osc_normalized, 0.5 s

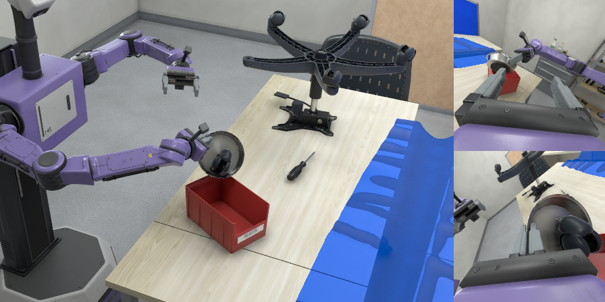R 659 44 251, 8 95 -30, 91 -19 -38, 8. L 498 195 316, 46 -88 -7, -88 -47 11, 94. Camera 1271 -1351 1203, -30 78 -55, 92 38 4

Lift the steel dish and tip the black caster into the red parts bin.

[0.150, -0.225, 0.037, 0.486, 0.307, -0.007, 1.00, 0.000, 0.000, 0.000, 0.000, 0.000, 0.000, -1.00]
